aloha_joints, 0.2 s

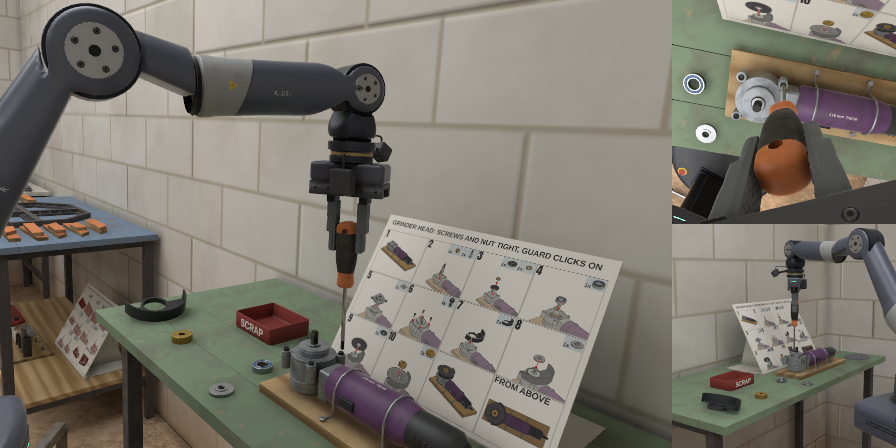R joints -9 41 45 0 93 137, 610 83 252, 1 0 -100, 79 -62 1, 31. Torso joints 453. Camera 348 -617 411, 32 93 -17, 95 -32 6
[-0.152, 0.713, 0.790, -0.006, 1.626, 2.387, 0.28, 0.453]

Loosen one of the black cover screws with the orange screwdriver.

[-0.151, 0.716, 0.808, -0.005, 1.606, 2.264, 0.00, 0.453]
